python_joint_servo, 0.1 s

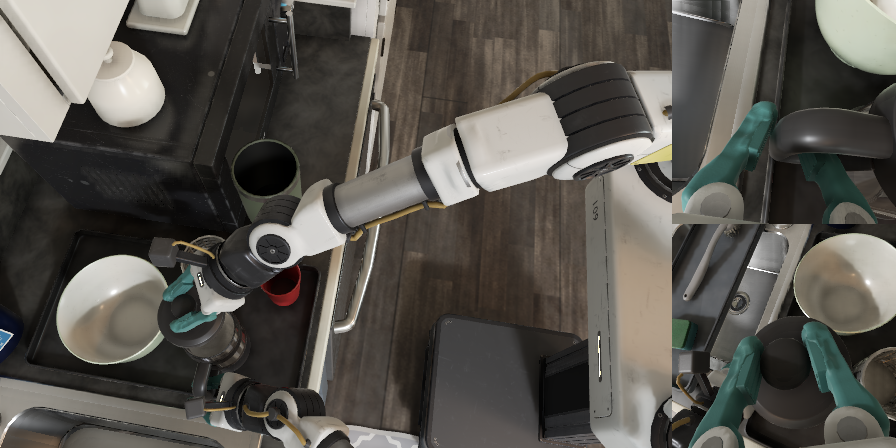R joints -30 59 -11 62 50 14 134, 682 115 268, 66 38 -64, 50 -87 0, 25. L joints 44 104 67 74 -161 28 -101, 678 201 78, 82 -5 -58, -6 -100 0, 11. Torso joints 872. Camera 459 252 925, 7 -40 -92, -99 -17 0
right.servo_j([-0.522, 1.033, -0.189, 1.076, 0.869, 0.236, 2.347])
right.gripper.move(0.025)
left.servo_j([0.774, 1.817, 1.163, 1.285, -2.816, 0.485, -1.763])
left.gripper.move(0.011)
torso.move(0.872)

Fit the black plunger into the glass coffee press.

right.servo_j([-0.469, 1.106, -0.094, 1.055, 0.888, 0.166, 2.262])
right.gripper.move(0.000)
left.servo_j([0.775, 1.818, 1.164, 1.283, -2.819, 0.484, -1.762])
left.gripper.move(0.000)
